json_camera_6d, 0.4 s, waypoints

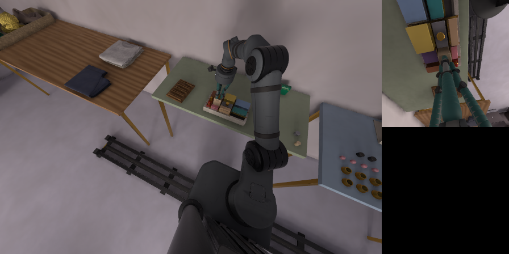R 180 -200 811, 1 46 89, 11 88 -46, 17. Base. Camera 752, 0 -46 -89
{"arm": {"position": [0.180, -0.200, 0.811], "rotation": [0.993, -0.104, 0.047, 0.114, 0.882, -0.458], "gripper": 0.017}, "base": [0.000, 0.000, 0.000]}

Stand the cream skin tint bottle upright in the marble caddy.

{"arm": {"position": [0.181, -0.187, 0.836], "rotation": [0.994, -0.103, 0.047, 0.114, 0.882, -0.456], "gripper": 0.010}, "base": [0.000, 0.001, 0.000]}
